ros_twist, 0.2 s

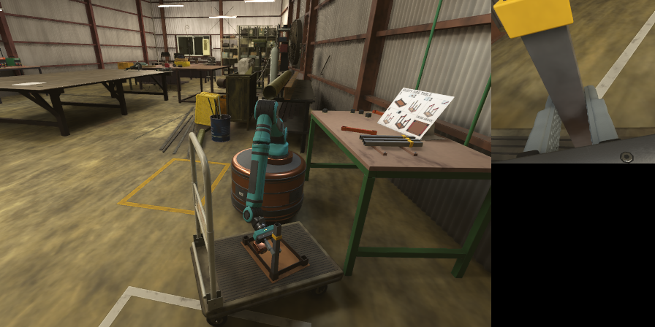R -26 -943 364, 47 -81 -35, -86 -51 0, 25. Base. Camera -163 -1858 1214, -1 91 -40, 100 1 1

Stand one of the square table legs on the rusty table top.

twist: {linear: {x: 0.006, y: -0.002, z: -0.041}, angular: {x: 0.03, y: 0.06, z: -0.04}}
gripper: {position: 0.000}
cmd_vel: {linear: {x: 0.000, y: 0.000}, angular: {z: 0.00}}
